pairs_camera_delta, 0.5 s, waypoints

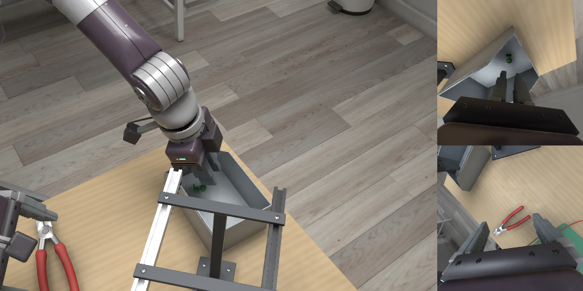R -238 143 583, 28 40 87, -5 91 -40, 94. L -16 47 783, 29 61 74, 21 -80 57, 18. Camera 1481, 5 -65 -76

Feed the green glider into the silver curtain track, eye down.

R: position x=+0 y=+0 z=+0 rotation rx=-0.1 ry=+0.0 rz=+0.0 | L: position x=-4 y=+14 z=+17 rotation rx=-4.3 ry=-12.9 rz=-7.5
